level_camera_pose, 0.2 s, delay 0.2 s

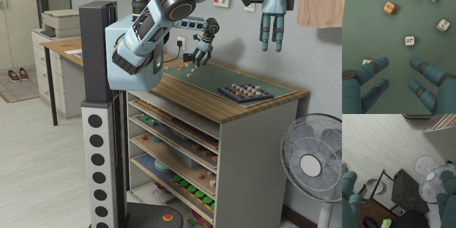R 291 239 1116, 0 100 0, 15 0 99, 112, tips 19 -66 131, 19 66 131, -19 66 131, -19 -66 131. L 161 556 2062, -25 94 24, 70 0 71, 27, tips 19 22 131, 19 -22 131, -19 -22 132, -19 22 131. Base. Camera 636, 0 39 92, 100 -1 0
R573560529500600500515500599112t500500500i500500500m500500500r500500500 L540639766475594524570500571027t500500500i500500500m500500500r500500500 B500500500

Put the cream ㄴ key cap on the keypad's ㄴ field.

L531646782473593523566500575027
